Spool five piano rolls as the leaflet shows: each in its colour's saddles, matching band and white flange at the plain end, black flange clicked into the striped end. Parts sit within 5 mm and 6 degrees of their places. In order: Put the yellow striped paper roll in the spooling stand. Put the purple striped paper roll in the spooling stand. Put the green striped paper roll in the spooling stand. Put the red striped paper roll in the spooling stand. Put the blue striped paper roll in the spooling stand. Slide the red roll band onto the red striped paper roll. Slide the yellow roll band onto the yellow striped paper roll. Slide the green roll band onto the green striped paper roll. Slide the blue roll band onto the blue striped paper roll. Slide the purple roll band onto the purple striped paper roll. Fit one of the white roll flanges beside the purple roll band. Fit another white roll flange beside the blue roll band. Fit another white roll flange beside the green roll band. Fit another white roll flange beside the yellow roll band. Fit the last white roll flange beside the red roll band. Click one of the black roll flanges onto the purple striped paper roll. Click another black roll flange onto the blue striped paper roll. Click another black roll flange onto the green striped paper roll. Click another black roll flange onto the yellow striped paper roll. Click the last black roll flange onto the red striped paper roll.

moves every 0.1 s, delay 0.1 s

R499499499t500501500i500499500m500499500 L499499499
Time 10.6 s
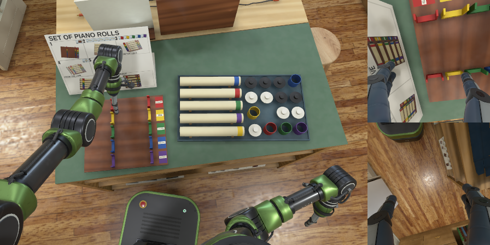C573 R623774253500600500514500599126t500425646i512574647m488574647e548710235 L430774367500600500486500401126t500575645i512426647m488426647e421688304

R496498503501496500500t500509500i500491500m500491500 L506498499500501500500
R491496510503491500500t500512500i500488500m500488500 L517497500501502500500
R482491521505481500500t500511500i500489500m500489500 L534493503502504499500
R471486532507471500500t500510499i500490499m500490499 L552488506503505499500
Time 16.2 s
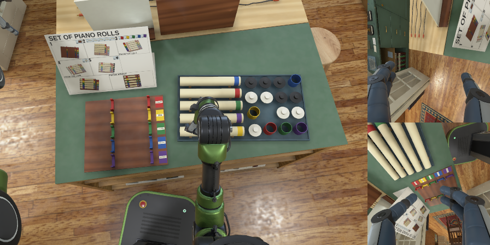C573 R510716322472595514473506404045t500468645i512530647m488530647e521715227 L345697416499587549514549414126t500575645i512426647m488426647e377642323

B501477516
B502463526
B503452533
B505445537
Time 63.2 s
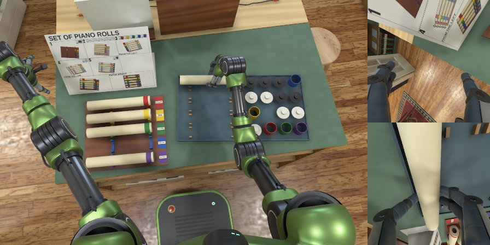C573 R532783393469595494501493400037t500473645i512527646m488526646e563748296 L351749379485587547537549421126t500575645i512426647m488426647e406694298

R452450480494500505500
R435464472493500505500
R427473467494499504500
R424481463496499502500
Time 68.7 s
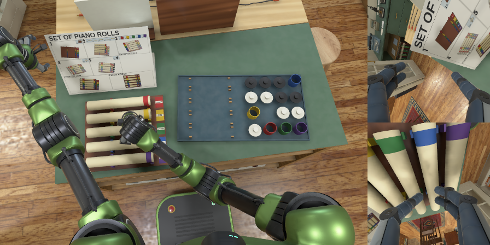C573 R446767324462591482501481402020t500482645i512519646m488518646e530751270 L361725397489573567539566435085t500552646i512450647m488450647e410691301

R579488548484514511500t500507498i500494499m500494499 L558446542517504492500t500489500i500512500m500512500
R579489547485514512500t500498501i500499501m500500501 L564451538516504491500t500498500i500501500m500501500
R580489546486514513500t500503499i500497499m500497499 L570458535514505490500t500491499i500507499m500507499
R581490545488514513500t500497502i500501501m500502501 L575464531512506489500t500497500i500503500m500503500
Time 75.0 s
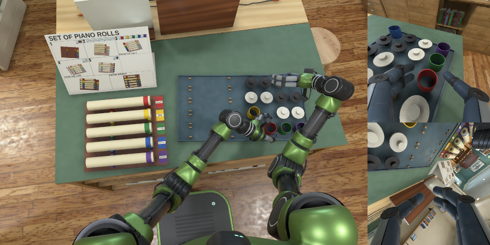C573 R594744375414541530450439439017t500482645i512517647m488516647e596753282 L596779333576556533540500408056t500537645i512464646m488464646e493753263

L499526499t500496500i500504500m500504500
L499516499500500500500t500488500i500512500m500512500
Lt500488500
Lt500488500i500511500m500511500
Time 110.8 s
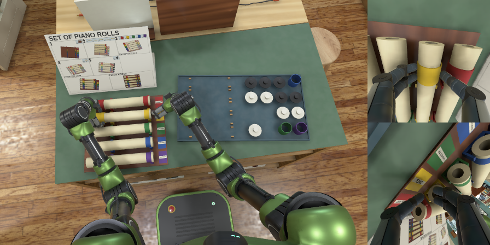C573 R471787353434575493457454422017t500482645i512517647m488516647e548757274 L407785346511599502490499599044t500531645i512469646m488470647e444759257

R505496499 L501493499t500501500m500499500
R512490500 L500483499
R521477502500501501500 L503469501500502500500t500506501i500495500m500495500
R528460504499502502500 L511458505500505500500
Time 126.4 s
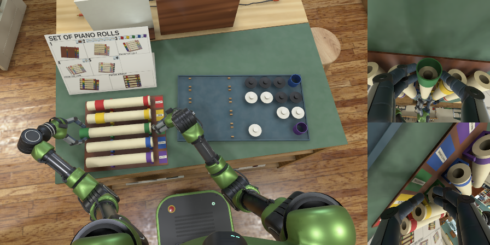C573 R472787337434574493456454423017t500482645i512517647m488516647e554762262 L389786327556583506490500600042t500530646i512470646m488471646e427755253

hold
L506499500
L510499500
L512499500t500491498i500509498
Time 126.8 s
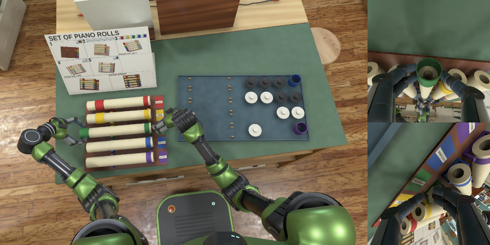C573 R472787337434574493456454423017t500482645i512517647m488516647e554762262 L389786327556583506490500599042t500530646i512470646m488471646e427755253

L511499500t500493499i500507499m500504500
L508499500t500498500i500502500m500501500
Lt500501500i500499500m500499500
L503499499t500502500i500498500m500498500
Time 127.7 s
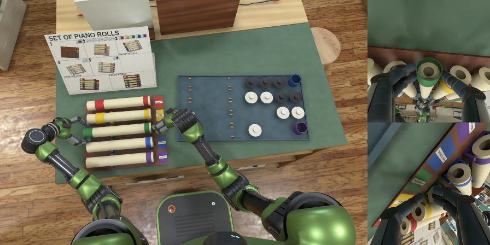C573 R472787337434574493456454423017t500482645i512517647m488516647e554762262 L393786327556583506490500599047t500533646i512467646m488469646e429757253

L507494500498501520500
L510494500497501527500t500501500
L511494500497500529500i500501500
L510495500498500528500m500499500
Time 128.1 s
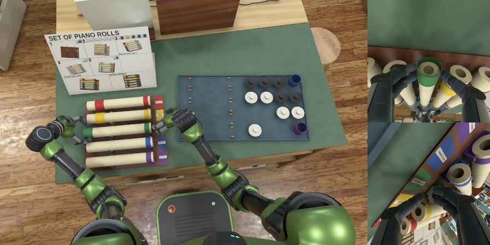C573 R472787337434574493456454423017t500482645i512517647m488516647e554762262 L394786328540591504491500600048t500533646i512468646m488469646e434759251

L508496500498500523500
L506498500499500517500t500496499i500503500m500504500
Li500501500m500502500
L502499499t500493499i500504500m500505500
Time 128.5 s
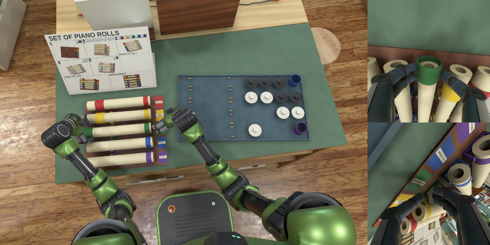C573 R472787337433574493456454423017t500482645i512517647m488516647e554762262 L396785328515599502491500600047t500533646i512468646m488469646e442762249

Lt500499500i500500501m500501500
Lt500497500i500503500m500503500
Lt500494499i500505499m500506499
L502499499t500492498i500507498
L509499500m500506499
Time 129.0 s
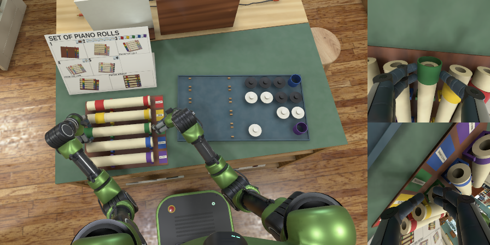C573 R472787337434574493456454423017t500482645i512517647m488516647e554762262 L396785328511599502490500600041t500529645i512470646m488471647e443762248

L517499501t500491498i500507499m500508499
L525499502t500492498
L529499502
L527499502t500493499i500506499m500507498
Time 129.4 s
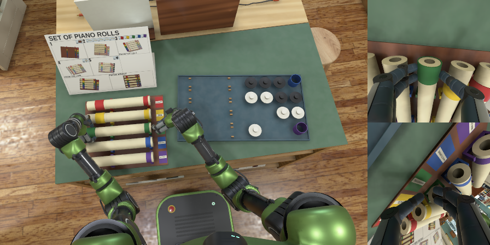C573 R472787337434574493456454423017t500482645i512517647m488516647e554762262 L401785328511599502490500600040t500528645i512471646m488472647e446763247

L522499501t500494499m500506498
L514499500t500495499i500505499m500505498
Li500504499m500504499
Lt500495499
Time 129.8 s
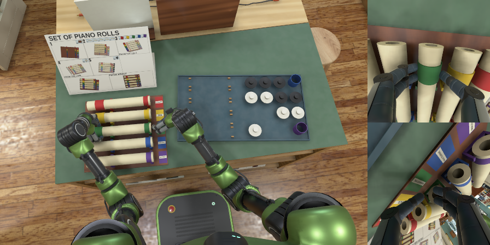C573 R472787337433574493456454423017t500482645i512517647m488516647e554762262 L407785329511599502490499600040t500529645i512471646m488472646e449764245

Lt500494499m500505499
Li500505499m500506499
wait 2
L503499500
L504499500t500495499i500504499m500504499
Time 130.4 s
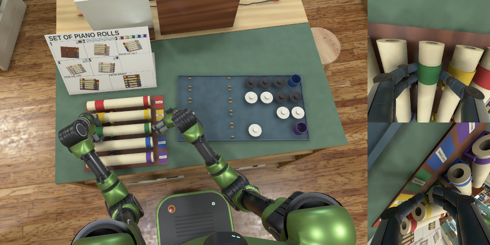C573 R472787337434574493456454423017t500482645i512517647m488516647e554762262 L408785329511599502490499600040t500529645i512471646m488472646e449764245

Lt500498500i500501500m500501500
Lt500501500i500499500m500499500
Lt500502500i500498500m500498500
Lt500503500i500498500m500498500
Lt500502500i500498500
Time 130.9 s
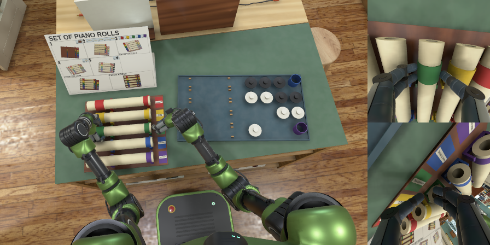C573 R472787337434574493456454423017t500482645i512517647m488516647e554762262 L409785329511599502490499600045t500531645i512469647m488470647e449764245

R502498499 L501498499i500499500
R508493500 L500489499t500501500m500499500
R516484502 L500477500500501501500t500504500i500497500m500496500
R525469508501502500500 L505461506500503501500t500505500i500496500m500494500
R533456516501505500500 L514452513501507502500i500496500m500495500
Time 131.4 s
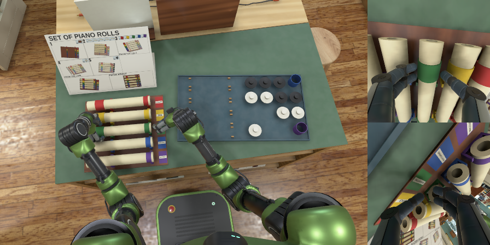C573 R474785337434574493456454423017t500482645i512517647m488516647e554762262 L408782329511599501491500600048t500533645i512468647m488469647e448763246

R546459527501509500500 L533456524502513503500t500503500
R560470537500513500500 L552466533503518505500
R571482542500515500500 L567475537503521505500
R577488542501517499500 L575478538504522506500
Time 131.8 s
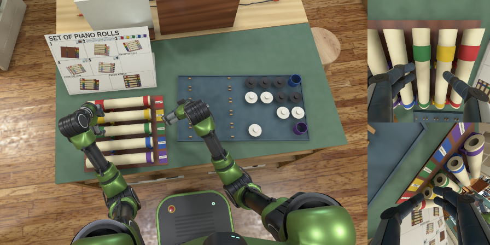C573 R487773344433574500450455426017t500482645i512517647m488516647e556762265 L416769335508600502502498600056t500537645i512464646m488464647e447761253

R581490538501518499500 L579480535505521506500
R583492534501519499500 L580481533506520506500
R584493530501519499500 L581482530507519506500
R585494527501519499500 L582482528508519506500
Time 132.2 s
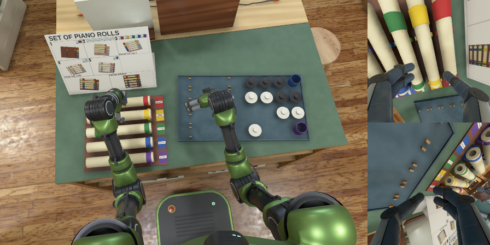C573 R512770358435575513437455437017t500482645i512517647m488516647e562762268 L440763348501600505526495597056t500537645i512464646m488464647e453760260

R586493524501519499500 L583482526509518507500
R587493522501519499500 L584483524509517507500
R588491520502519498500 L584483523510515508500
R588490518503519498500 L583484523511514508500
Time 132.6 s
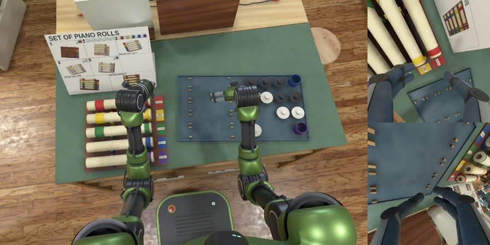C573 R539768367439575526425456451017t500482645i512517647m488516647e569762269 L466758357495599514545489589056t500537645i512464646m488464647e462758266

R588488517504518497500 L583485523512513509500
R587486516504518497500 L583485523513513509500
R586483515504517496500 L583485523514513510500
R586481513504517496500 L583485523514513510500
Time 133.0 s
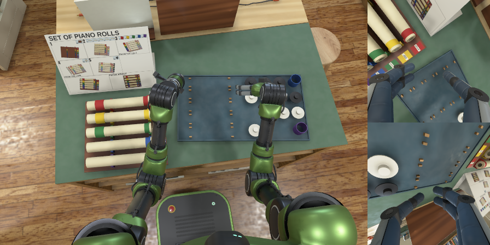C573 R567765373447575540416459465017t500482645i512517647m488516647e575761271 L492753365488596527559485579056t500537645i512464646m488464647e473755270

R586480511504516496500 L583486522515513511500
R586478509505516496500 L583486522515513511500
R586478506504516496500 L583486521515514511500
R585478503504516496500 L583485520515515512500
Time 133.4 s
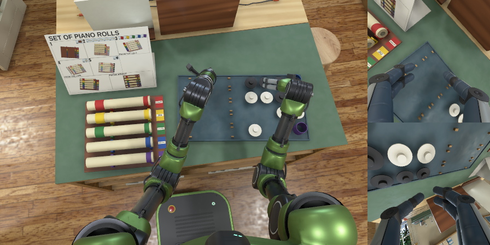C573 R595759378458574552409464479017t500482645i512517647m488516647e583759276 L519748373482588543571482568056t500537645i512464646m488464647e485751273

R578480500503515497500 L583485519515515512500
R568482498502513497500 L583485519515515512500
R552486497501510498500 L582484518515516512500
R537490497501507499500 L580484518515516512500
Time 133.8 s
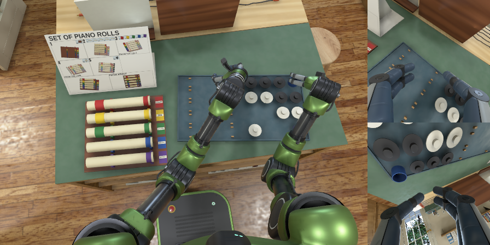C573 R621753379470574560406467493017t500482645i512517647m488516647e591756280 L545744381479578559583483552056t500537645i512464646m488464647e498744276

R521494498 L572485516514515511500
L562486515512514509500
L546488512510511506500
R500498498500501499500 L532491509507508504500
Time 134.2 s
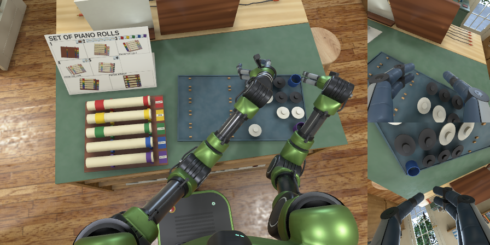C573 R631750379474573563405468498017t500482645i512517647m488516647e595754282 L570739387480565573593488536056t500537645i512464646m488464647e510734279

L518495505
L508497502
R499499499
hold
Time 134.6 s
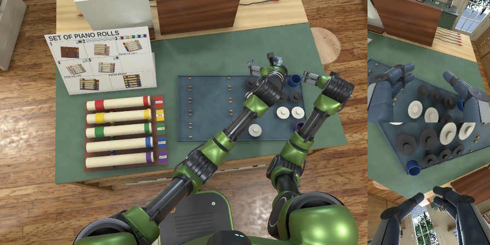C573 R631750379475574563405468499017t500482645i512517647m488516647e595754282 L578737390483560578595490529056t500537645i512464646m488464647e514730280

hold
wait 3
R497498498 L497499498
L496499498
hold
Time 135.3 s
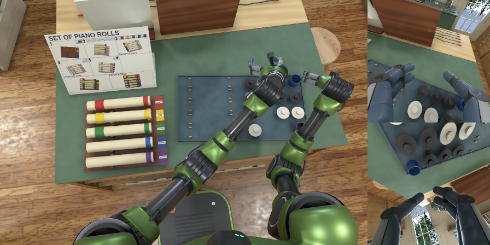C573 R631750379475574563405468499017t500482645i512517647m488516647e595754282 L578737390483560578595489529056t500537645i512464646m488464647e514730280

hold
hold
R499499499 L499499499
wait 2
B500496500
B500487500
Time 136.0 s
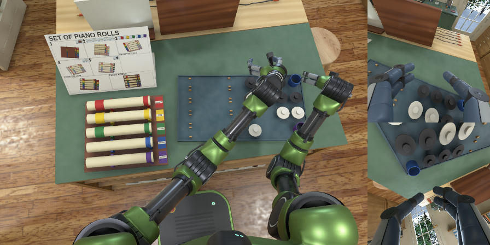C573 R631750379475574563405468499017t500482645i512517647m488516647e595754282 L578737390483560578595490529056t500537645i512464646m488464647e514730280

B500476500
B500466500
B500457501
B499451501
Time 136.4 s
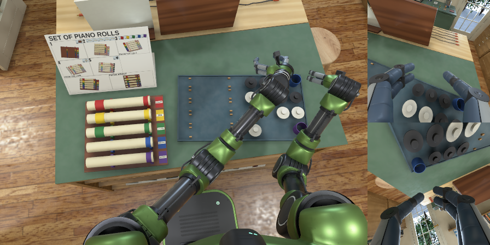C573 R639750380475574563405469499017t500482645i512517647m488516647e604754283 L586737391483560578595489528056t500537645i512464646m488464647e523730281

B499448500
B500449500
B500451501
B500456501
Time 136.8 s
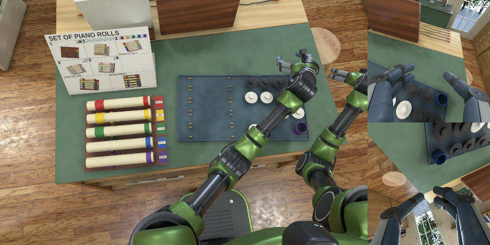C573 R662750383475574563405468499017t500482645i512517647m488516647e626754286 L610737394483560578595490529056t500537645i512464646m488464647e545730284

B500464500
B500473500
B500484500
hold
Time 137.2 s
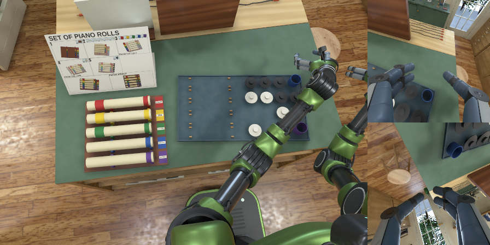C573 R679751385474574563405468499017t500482645i512517647m488516647e643754288 L626737396483560578595490529056t500537645i512464646m488464647e562730286

hold
hold
hold
hold
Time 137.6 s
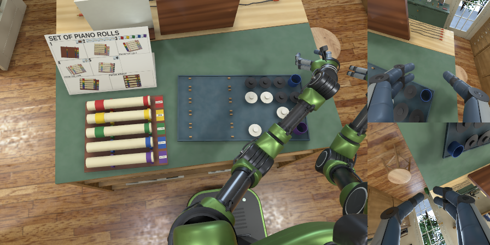C573 R678750385475574563405469499017t500482645i512517647m488516647e643754288 L625737396483560578595489529056t500537645i512464646m488464647e562730286

hold
hold
hold
hold
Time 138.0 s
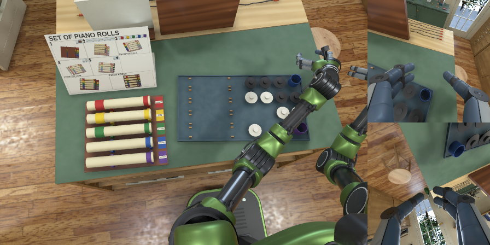C573 R680750385475574563405468499017t500482645i512517647m488516647e643754288 L627737396483560578595490529056t500537645i512464646m488464647e563730286

hold
hold
hold
R499500499 L499500499
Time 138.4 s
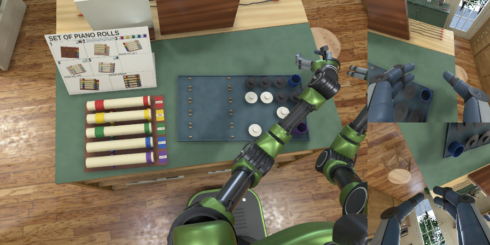C573 R679750385475574563405468499017t500482645i512517647m488516647e643754288 L626737396483560578595489529056t500537645i512464646m488464647e562730286

R499503499e500504501 L499504499e500504501
R498511499e500512501 L498511498e500511501
R499520499e500520501 L498520498e501519501
R499528499e500526499 L499528499e500525501
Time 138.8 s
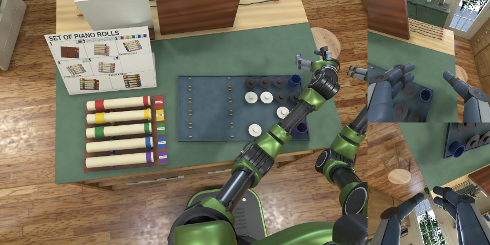C573 R679752385475574563405468499017t500482645i512517647m488516647e643755288 L626738396483560578595489529056t500537645i512464646m488464647e562731286

R500531499e499529499 L499532499e500527501
R499532498e499529499 L499532499e500528500
R499529498e500528499 L499529499e500527501
R499527498e500528500 L499527498e501526501
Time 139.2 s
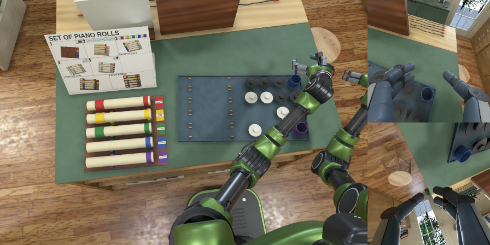C573 R679761385475574563405468499017t500482645i512517647m488516647e643764288 L626748396483560578595490529056t500537645i512464646m488464647e562740286

R499526499e501527501 L499526498e501526501
R499526499e501527501 L499526499e501526501
R499526499e501527502 L499526499e501526501
R499527499e501528501 L499527499e501526501
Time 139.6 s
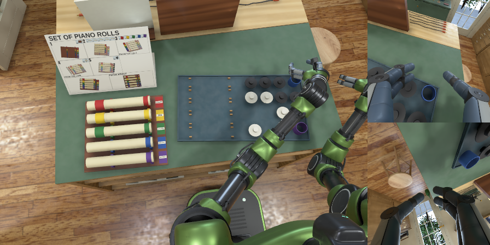C573 R679770385475574563405468499017t500482645i512517647m488516647e643773287 L626757396483560578595490529056t500537645i512464646m488464647e562749286

R499525499e501527502 L499525499e501526501
R499520499e502525504 L499520499e502524502
Re502517504 Le502516502
hold
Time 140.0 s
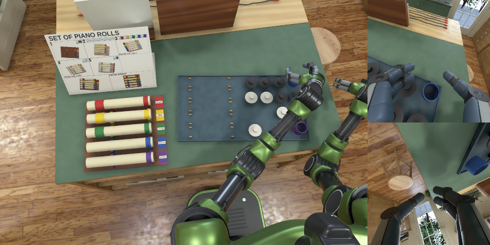C573 R679779385475574563405468499017t500482645i512517647m488516647e643782288 L626766396483560578595490529056t500537645i512464646m488464647e562758286

hold
L499500498
hold
hold
hold
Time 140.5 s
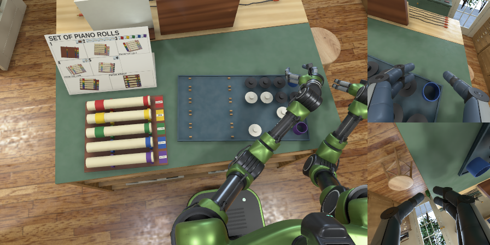C573 R679780385475574563405468499017t500482645i512517647m488516647e643784288 L626767396483560578595489529056t500537645i512464646m488464647e562760286

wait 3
L505509495501501503500
L511520492501503505500
L518533488502504508500
L521541487502505509500
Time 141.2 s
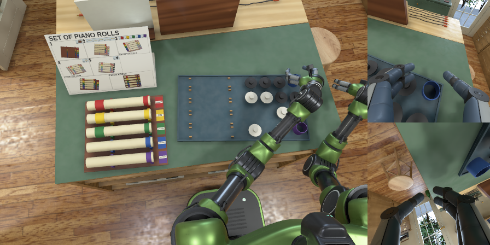C573 R679780385475574563405468499017t500482645i512517647m488516647e643784288 L628771395482559579596492527056t500537645i512464646m488464647e563760285

L517543489502504508500
L510541492
L503533496
R499499499 L500525497t500496500i500504500m500504500
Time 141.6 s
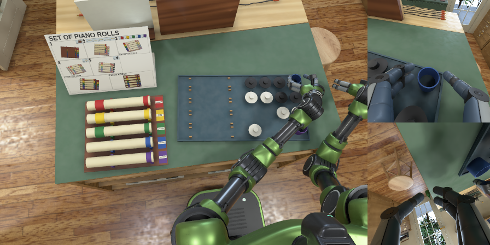C573 R679780385475574563405468499017t500482645i512517647m488516647e643784288 L633782392481556580597499524056t500537645i512464646m488464647e565761283

L499515498500501500500t500488500i500512500m500512500
Lt500488500
Lt500488500i500512500m500512500
Lt500498499i500502499m500500499
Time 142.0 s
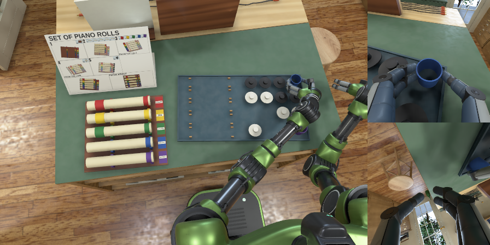C573 R679780385475574563405468499017t500482645i512517647m488516647e643784288 L633789392481556581597500523044t500531646i512470647m488471647e565762282

Lt500494497i500505498m500503498
Lt500489496i500508497m500506497
Li500509498
L499499499i500510498m500507499
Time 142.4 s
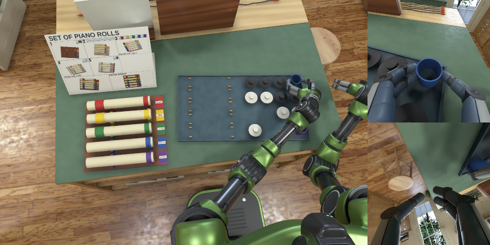C573 R679780385475574563405468499017t500482645i512517647m488516647e643784288 L633789392481556581597500523042t500530645i512470646m488471646e565762282

L499489498
L498475499m500507499
L495454502498498498500
L487440505495496497500
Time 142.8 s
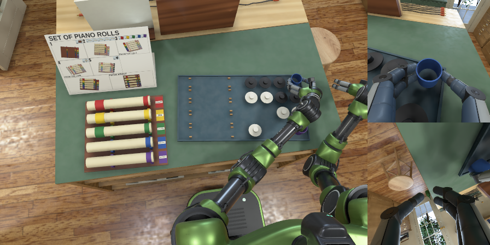C573 R679780385475574563405468499017t500482645i512517647m488516647e643784288 L633785392481556581597500523042t500530645i512470646m488471646e565761283

L467444513485491492500
L444457520475486487500
L425472521466483484500
L416481515461483483500
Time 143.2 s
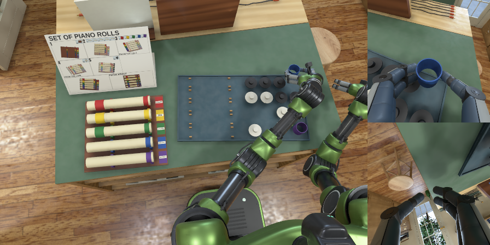C573 R679780385475574563405468499017t500482645i512517647m488516647e643784288 L622770396479571567594496533042t500530645i512470646m488471646e564757288

L412487505460485484500
R498498498 L410491497460487486500
R490494495503498499500 L409494491463490488500
R477490492505496498500 L409495489466491489500
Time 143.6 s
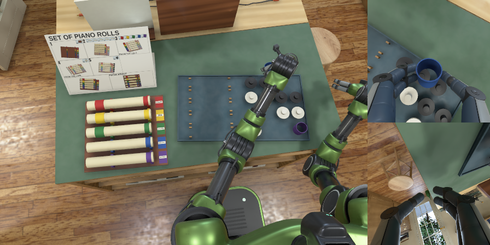C573 R679780385475574563405468499017t500482645i512517647m488516647e643784288 L595767398486595528587498550042t500530645i512470646m488471646e552750302

R457486489508492497500 L408496488470492490500
R439484486509489496500 L408496489474493491500
R425485486509486497500 L408496491478493491500
R418487486508484498500 L408496492482492491500
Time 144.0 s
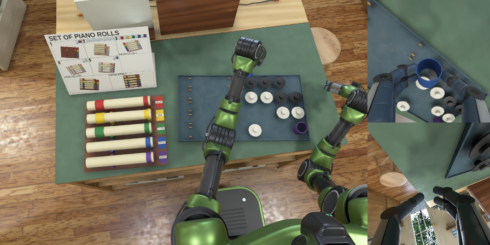C573 R665776382472569566405472488017t500482645i512517647m488516647e638787284 L567766394495600496583506556042t500530645i512470646m488471646e536748311

R415489486507483499500 L408495494485491491500
R413492486506482499500 L408494494488491492500
R413494485504482500500 L408493494490490492500
R413495484503482500500 L408493494493489492500
